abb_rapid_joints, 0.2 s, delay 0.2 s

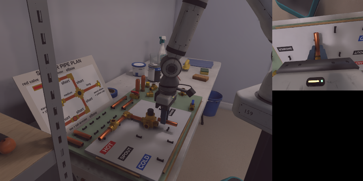R joints 36 38 128 -1 14 -157, 387 -243 97, 1 -1 -100, 86 52 0, 14. Torso joints 548. Base. Camera 832 246 509, -49 -77 -40, -85 52 3
MoveAbsJ [36.5,38.1,127.6,-0.9,13.7,-156.6], vmax, fine, tool0;
g_MoveTo 14.5;
Set_torso [548.3];
Set_base [0.0,0.0,0.0];

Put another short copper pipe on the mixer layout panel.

MoveAbsJ [36.4,41.9,127.7,-2.1,9.4,-155.9], vmax, fine, tool0;
g_MoveTo 0.5;
